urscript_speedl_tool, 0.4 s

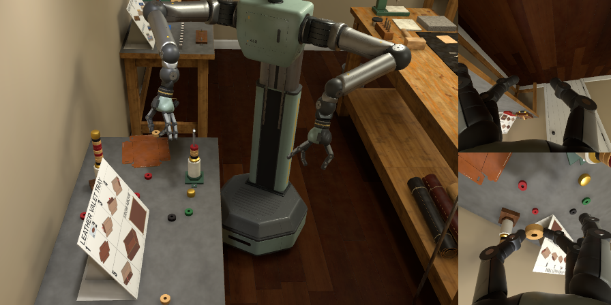R -254 1052 1586, -22 90 -37, 86 0 -50, 26, tips 0 -23 144, 23 78 145, 0 20 146, -23 83 143. L 378 1109 1473, -11 92 -38, 95 -1 -30, 53, tips 0 36 145, 23 -102 129, 0 -35 147, -23 -102 129. Base. Camera 1291, 2 59 81, 100 -4 0

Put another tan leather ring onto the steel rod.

speedl(in_tool([0.004, 0.167, -0.174, -0.12, -0.01, -0.27]), a=5) # right
rq_move(232) # right
set_thumb([0.000, -0.013, 0.005]) # right
set_index([0.000, 0.000, 0.000]) # right
set_middle([0.000, 0.017, 0.009]) # right
set_ring([0.000, -0.003, 0.001]) # right
speedl(in_tool([0.000, 0.000, 0.000, 0.00, 0.00, 0.00]), a=5) # left
rq_move(146) # left
set_thumb([0.000, 0.000, 0.000]) # left
set_index([0.000, 0.000, 0.000]) # left
set_middle([0.000, 0.000, 0.000]) # left
set_ring([0.000, 0.000, 0.000]) # left
set_base([0.000, 0.000, 0.000])
